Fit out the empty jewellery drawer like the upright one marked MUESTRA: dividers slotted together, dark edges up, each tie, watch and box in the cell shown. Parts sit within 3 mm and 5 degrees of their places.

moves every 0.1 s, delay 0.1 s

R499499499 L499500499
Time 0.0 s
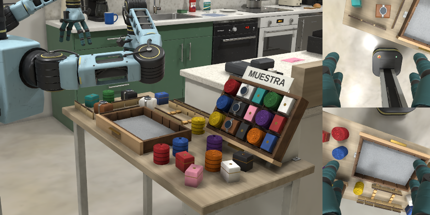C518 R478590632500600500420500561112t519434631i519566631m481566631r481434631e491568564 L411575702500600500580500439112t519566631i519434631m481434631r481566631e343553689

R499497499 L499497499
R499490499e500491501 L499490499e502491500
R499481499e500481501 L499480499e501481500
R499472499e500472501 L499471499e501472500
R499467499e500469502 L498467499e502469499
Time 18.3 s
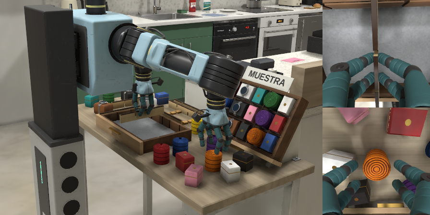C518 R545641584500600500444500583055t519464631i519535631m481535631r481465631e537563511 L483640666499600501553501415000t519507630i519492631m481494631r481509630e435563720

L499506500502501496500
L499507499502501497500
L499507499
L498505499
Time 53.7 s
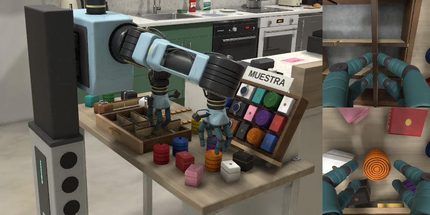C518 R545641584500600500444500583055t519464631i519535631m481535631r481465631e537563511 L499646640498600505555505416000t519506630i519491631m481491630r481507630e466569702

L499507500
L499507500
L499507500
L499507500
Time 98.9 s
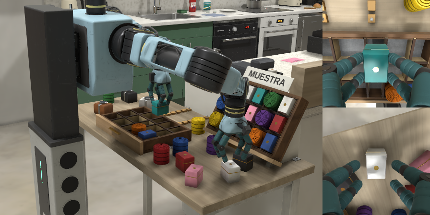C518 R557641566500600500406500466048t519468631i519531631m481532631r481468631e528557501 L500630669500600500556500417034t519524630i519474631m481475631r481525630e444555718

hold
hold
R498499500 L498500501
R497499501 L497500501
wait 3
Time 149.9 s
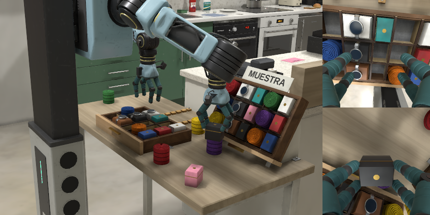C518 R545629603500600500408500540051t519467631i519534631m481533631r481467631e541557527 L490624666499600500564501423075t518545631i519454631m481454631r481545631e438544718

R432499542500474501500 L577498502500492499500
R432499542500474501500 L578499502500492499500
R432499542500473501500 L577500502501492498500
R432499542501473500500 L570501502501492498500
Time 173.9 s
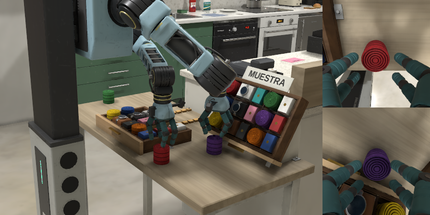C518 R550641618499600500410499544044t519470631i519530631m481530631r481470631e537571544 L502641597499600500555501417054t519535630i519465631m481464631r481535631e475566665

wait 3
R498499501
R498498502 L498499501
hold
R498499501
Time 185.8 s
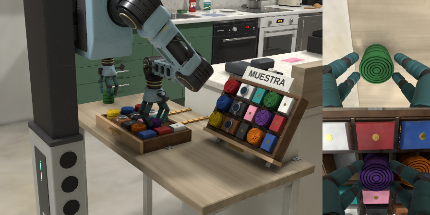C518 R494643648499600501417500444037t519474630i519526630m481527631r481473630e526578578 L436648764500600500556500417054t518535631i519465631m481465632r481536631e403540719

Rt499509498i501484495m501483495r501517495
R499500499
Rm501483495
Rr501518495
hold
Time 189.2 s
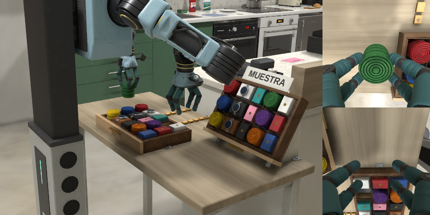C518 R521618614499600502417500444049t518468631i519533631m481532631r481469631e542561536 L464628723499600501556501417037t519526630i519473630m481473631r481527631e400534719

R548500438 L543499434e551511507
R548500439 L543499435
R547499440 L543499435
R543500445 L543499435
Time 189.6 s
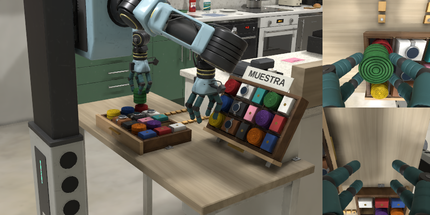C518 R539618591500600501417501444049t518468631i519533631m481532631r481469631e538547516 L480628699499600500556501417037t519526630i519473630m481473631r481527631e416537721

R537501452499500499500 L543499435
R528503464 L543499436
R519504474 L542500438e564513477
R510503485 L538501442
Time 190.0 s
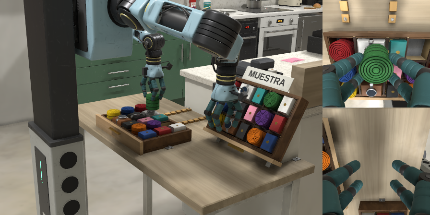C518 R551619575500600501417500444049t518468631i519533631m481532631r481469631e532536506 L494628678499600501556501417037t519526630i519473630m481473631r481527631e437543718

R504501493 L533501450
L525502461
L517503473
hold
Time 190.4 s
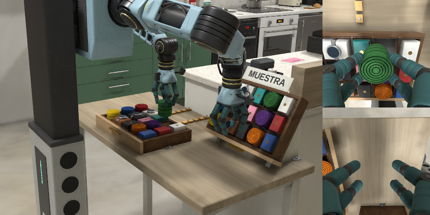C518 R554620571500600501417500444049t518468631i519533631m481532631r481469631e531534504 L506628660499600500556501417037t519526630i519473630m481473631r481527631e454546710

L503501494
Lt499490498i501518495m501518495r501483495
Li501518495m501518495r501483495
Li501518495m501518495r501483495
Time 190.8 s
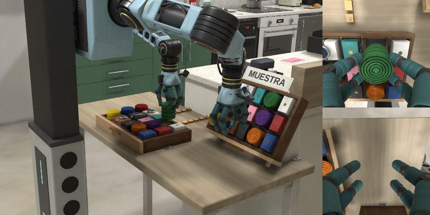C518 R554620571500600500417501444049t518468631i519533631m481532631r481469631e531534504 L508629657499600500556500417038t519527630i519473631m481473631r481527631e457548707

Lt500487496i501521493m501522493r501479493
Lt500485496i501524492m501525492r501476492
L498500501t500483495i501527490m501528490r501473490
R498499501 L498500502i501527490m501528490r501473490
L497500502t499488497i501521494m501521494r501479494
Lt499490498i501518495m501518495r501482495
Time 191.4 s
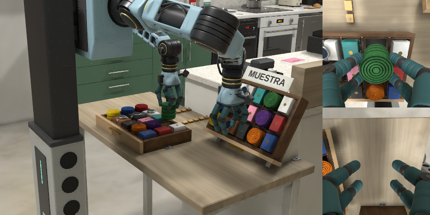C518 R554620571500600500417501444049t518468631i519533631m481532631r481469631e531534504 L508629657500600500556500417037t519527630i519473630m481473631r481527630e457548707

L498500501i501518495m501518495r501482495
Lt499489497i501520494m501520494r501480494
Lt500486496i501523492m501523492r501477493
Lt500484495i501525491m501526491r501474491
L499502500t500483495i501527490m501527490r501473490
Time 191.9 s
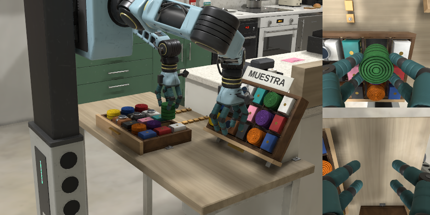C518 R554620571500600500417501444049t518468631i519533631m481532631r481469631e531534504 L508629657499600500556500417037t519527630i519473630m481473631r481527631e457548708

L499507500500500499500t499485496i501525491m501525491r501475492
L498515500t499490498i501518495m501519495r501482495
L498524501i501518495m501518495r501482495
L498530500t499489497i501519494m501520494r501481494
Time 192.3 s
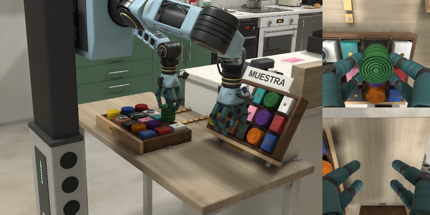C518 R554620571500600500417501444049t518468631i519533631m481532631r481469631e531534504 L508632657500600500556500417037t519527630i519473630m481473631r481527631e457549707

L499531500t499486497i501522493m501523493r501477493
L499528500t499484495i501525491m501526491r501474491
L499522501501500499500t500483495i501527490m501527490r501473490
L498515500t500484495i501526490m501527490r501474490
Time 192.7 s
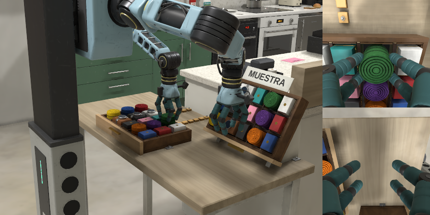C518 R554620571500600500417501444049t518468631i519533631m481532631r481469631e531534504 L508642657500600500556500417037t519527630i519473630m481473631r481527631e457554705

Li501526491m501527491r501474491
L498503500t499486496i501524492m501525492r501476492
Lt499490498i501518495m501518495r501483495
Li501518495m501518495r501483496
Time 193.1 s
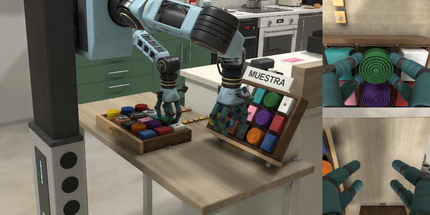C518 R554620571500600500417501444049t518468631i519533631m481532631r481469631e531534504 L508645657500600501556500417037t519527630i519473630m481473631r481527631e458555703

Li501518495m501518495r501482496
Li501517495m501517495r501483495
Lt500496499i501507498m501507498r501493498
Lt500501500i500499500m500499500r500501500
Lt500503500i500497500m500497500r500503500
Lt500503500i500497500m500497500r500503500
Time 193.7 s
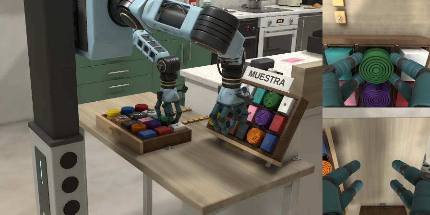C518 R554620571500600500417501444049t518468631i519533631m481532631r481469631e531534504 L508645657501600501556500417039t519528630i519472630m481472631r481529631e458555703

hold
hold
L499495500i500499500m500499500
L499490500t500501500m500499500
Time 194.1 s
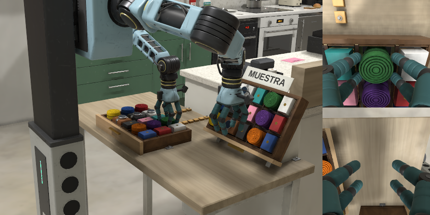C518 R554620571500600500417501444049t518468631i519533631m481532631r481469631e531534504 L508645657501600501556500417045t519531630i519469631m481469631r481531631e458555703

L499486500i500499500r500501500
L499484500
L499487500
hold
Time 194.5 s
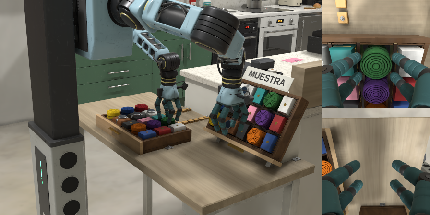C518 R554620571500600500417501444049t518468631i519533631m481532631r481469631e531534504 L508642657501600501556500417046t519531630i519469630m481468631r481532631e457554705

hold
hold
hold
Rt500491500i500509500m500510501r500490501 L497491502t500510500i500490500m500490500r500510500
Rt500479500i500521500m500521501r500478501 L494481506t500522500i500478500m500479500r500521500
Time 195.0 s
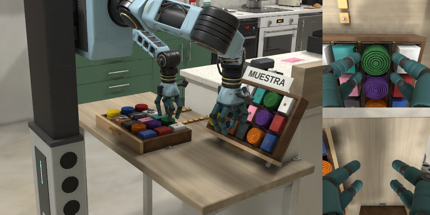C518 R554620571500600500417501444049t518468631i519533631m481532631r481469631e531534504 L508640657501600501556500417046t519531630i519469630m481468631r481532631e457553705

Rm500520500r500480500 L484471517m500480500
L473468529t500512500i500486500
L461471541
L453477550499500501500
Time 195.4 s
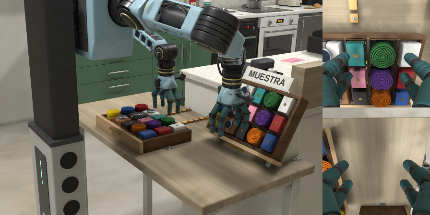C518 R554620571500600500417501444087t518448632i519551632m481551631r481449631e531534504 L504632661501600501556500417087t519552631i519449631m481449631r481551631e452548710

L448483555
L446487556e430478520
L446489557e428477513
L446489557
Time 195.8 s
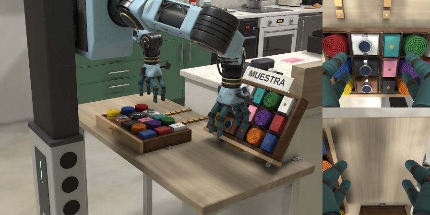C518 R554620571500600500417501444090t518447631i519553631m481553631r481448631e531534504 L489626678501600500556499417089t519553631i519447631m481447631r481553631e431541720

L446490557
L447490556
L451491551
L457492545
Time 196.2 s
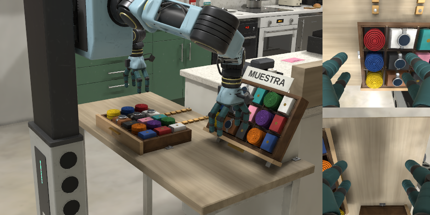C518 R554620571500600500417501444090t518447631i519553631m481553631r481448631e531534504 L473622697501600500556499417089t519553631i519447631m481447631r481553631e407535721

L467494534
L476495524
L486497514500500501500
hold
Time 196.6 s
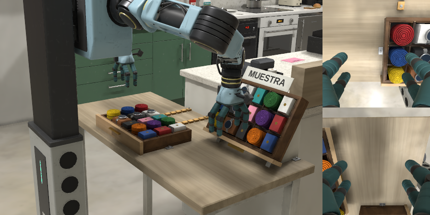C518 R554619571500600500417501444090t518447631i519553631m481553631r481448631e531534505 L461620710501600500556499417089t519553631i519447631m481447631r481553631e392532716

hold
hold
hold
hold
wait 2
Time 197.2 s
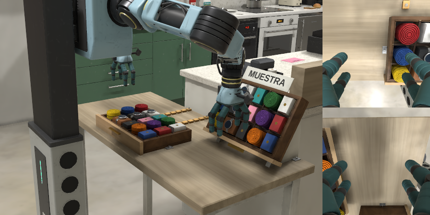C518 R554619571500600500417501444090t518447631i519553631m481553631r481448631e531534505 L459620712500600499556500417089t519553631i519447631m481447631r481553631e390531715

R500500499 L500500499
hold
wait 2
L499499499
hold
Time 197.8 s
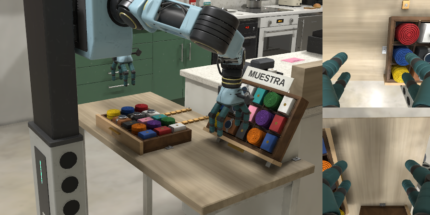C518 R554620571500600500417501444090t518447631i519553631m481553631r481448631e531534505 L459620711500600499556500417089t519553631i519447631m481447631r481553631e391532716

hold
hold
hold
hold
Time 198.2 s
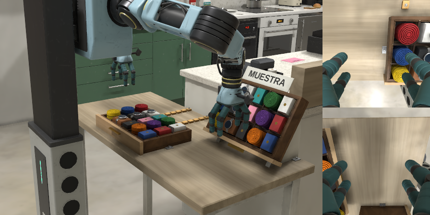C518 R554620571500600500417501444090t518447631i519553631m481553631r481448631e531534505 L459620711500600499556500417089t519553631i519447631m481447631r481553631e390531716

hold
hold
hold
hold
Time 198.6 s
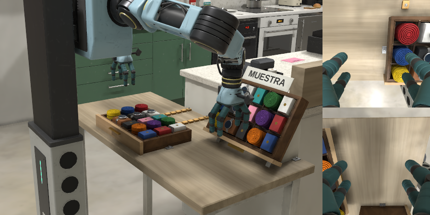C518 R554620571500600500417501444090t518447631i519553631m481553631r481448631e531534505 L459620711500600499556500417089t519553631i519447631m481447631r481553631e390531716

done
